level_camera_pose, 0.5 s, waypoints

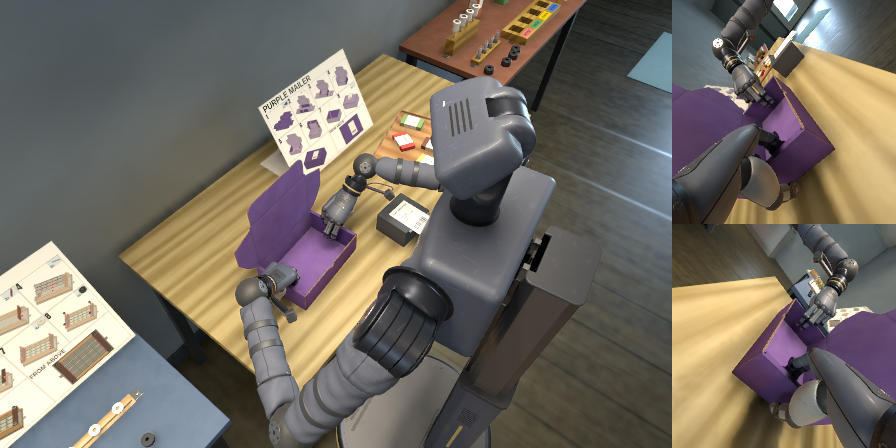R -6 1118 870, -22 98 3, -55 -9 -83, 27, tips 15 27 126, 24 70 127, 6 69 127, -10 41 58, -21 40 57. L -145 1117 663, -11 97 20, -57 11 -81, 36, tips 15 -22 125, 24 -73 126, 6 -73 125, -9 -38 64, -21 -39 60. Base. Camera 1161, 0 78 63, 100 0 0
R499780468478598503445491417027t500500500i500500500m500500500r500500500l500500500 L464779416489597520443511419036t500500500i500500500m500500500r500500500l500500500 B500500500

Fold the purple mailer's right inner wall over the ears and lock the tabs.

R499775468486598510443500418084t500470499i499526498m500527499r499500510l501499503 L464775416486598510444500417056t500509500i500491500m500490500r499496510l500500499
